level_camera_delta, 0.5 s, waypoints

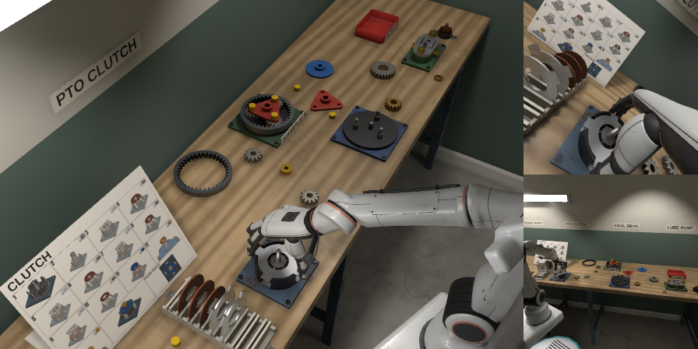R 40 1218 835, -3 100 -2, -85 -1 53, 125, tips 21 -6 177, 34 140 179, 9 141 178, -15 61 80, -31 60 72. Base. Camera 1275, 0 73 68, 100 0 0

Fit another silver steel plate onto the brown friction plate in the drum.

R500519500500500500485t500512501i499493501m500495500r500500500l501499501 B500500500
